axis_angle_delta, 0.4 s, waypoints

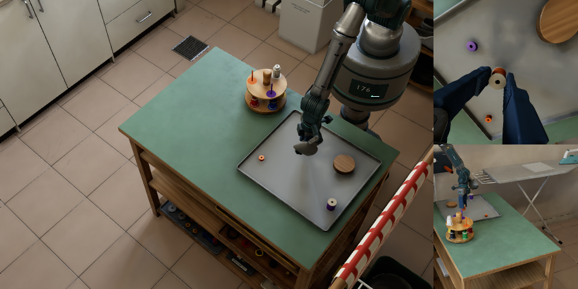R 519 -201 882, -1 1 -100, 93 37 0, 29. Base. Camera 1568 -211 2331, -55 -18 -81, -26 96 -4

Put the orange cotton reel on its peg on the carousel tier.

position: -3.5 -3.9 7.4; rotation: 0.26 -0.92 0.30 0.1; gripper: 1.9
base: 0.0 0.0 0.0
